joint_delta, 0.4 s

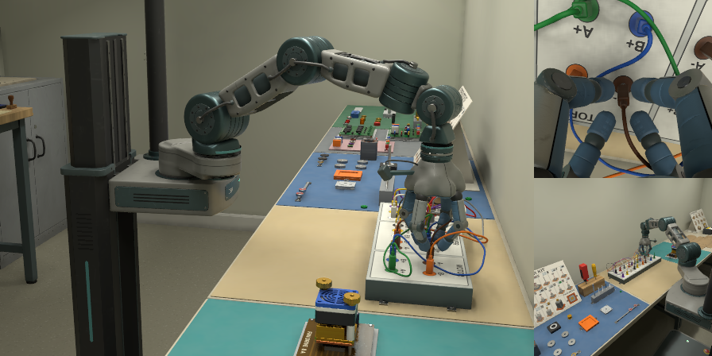R joints 50 -25 52 59 -2 69 -79, 632 -334 91, 1 1 -100, 56 83 1, 29, tips 0 -24 158, 24 0 158, 0 24 157, -24 0 158. Torso joints 556. Base. Camera 491 -1611 525, -14 96 -24, 99 14 1

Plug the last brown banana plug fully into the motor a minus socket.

R497502504495504504496490t500505500i494500500m500495500r505500500 B500500500
